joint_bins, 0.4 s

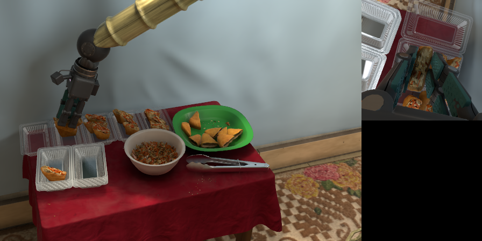R joints 97 -3 20 45 -10 -35 -31, 1043 5 513, 28 24 -93, 66 -75 0, 25. Torso joints 401. Camera 313 907 1295, 32 -76 -57, -91 -42 4

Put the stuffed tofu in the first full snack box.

124 127 128 124 128 128 128 55 128
